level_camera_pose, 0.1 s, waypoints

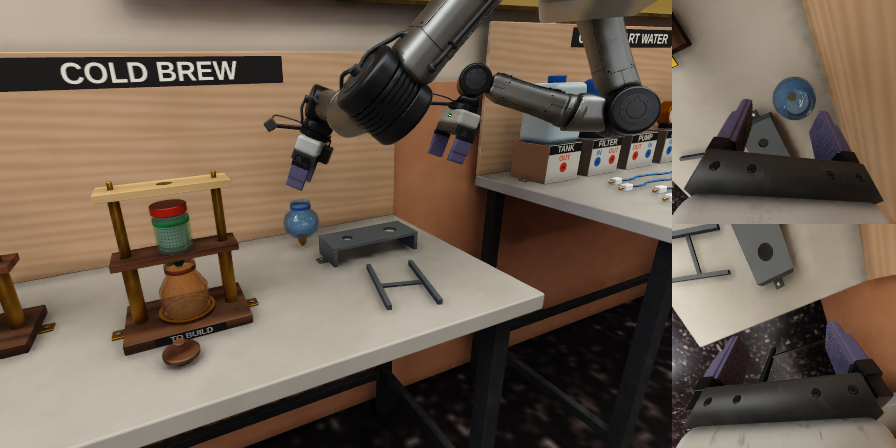R 261 171 948, -33 94 -8, -21 1 98, 94. L -90 206 887, -38 92 6, 16 0 99, 72. Camera 386, -1 34 94, 100 3 0
R565543487467594492479501598094 L478551472462592506516500599072

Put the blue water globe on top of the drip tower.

R565543487467594492481501598094 L480557477462592509525501597072
